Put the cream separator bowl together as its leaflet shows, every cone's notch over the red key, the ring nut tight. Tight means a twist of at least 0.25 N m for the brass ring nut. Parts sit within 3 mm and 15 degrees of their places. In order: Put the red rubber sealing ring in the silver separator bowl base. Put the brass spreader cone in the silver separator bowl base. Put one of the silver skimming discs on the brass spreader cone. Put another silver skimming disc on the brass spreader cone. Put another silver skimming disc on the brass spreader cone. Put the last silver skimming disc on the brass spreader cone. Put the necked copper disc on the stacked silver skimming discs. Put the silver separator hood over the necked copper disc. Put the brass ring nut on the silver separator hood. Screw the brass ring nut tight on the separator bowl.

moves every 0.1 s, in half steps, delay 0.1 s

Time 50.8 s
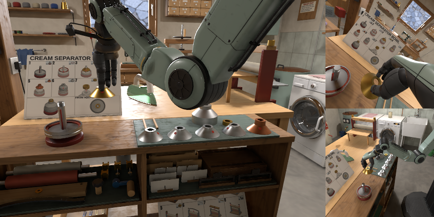C517 R447536436500600500476500597033t529537649i530587651m505591650r484592645e516517356

R402498458500518500500
R410504460500514500500
R423510466502508501500
R450524478502504501500
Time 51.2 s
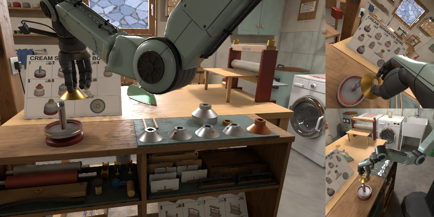C517 R426536427500600500489501599033t529537649i530587651m505591650r484592645e501509355

R477532491
R496524500
R500510500
hold
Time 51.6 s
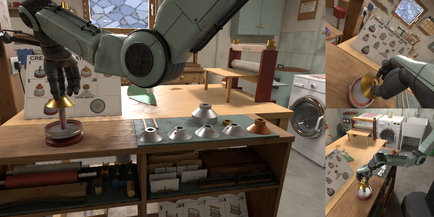C517 R418542424501600500491500600033t529537649i530587651m505591650r484592645e497507353

hold
R500500500
hold
R502500501
